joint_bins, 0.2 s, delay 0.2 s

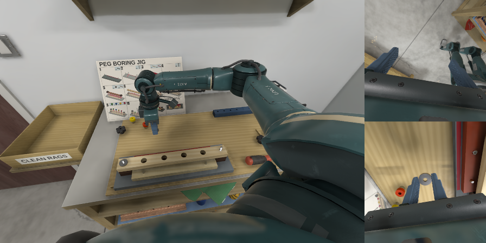R joints 86 41 -92 93 -94 85 -12, 499 -200 88, 1 -1 -100, -89 45 -1, 27. L joints 47 113 -32 108 111 -102 4, 271 514 289, 0 0 -100, 0 -100 0, 110. Torso joints 425. Base. Head -36 42. Camera 97 -49 500, 60 -44 -67, -59 -81 0

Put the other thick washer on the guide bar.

129 158 130 161 129 131 131 0 128 128 128 128 128 128 128 255 128 128 128 128 128 128
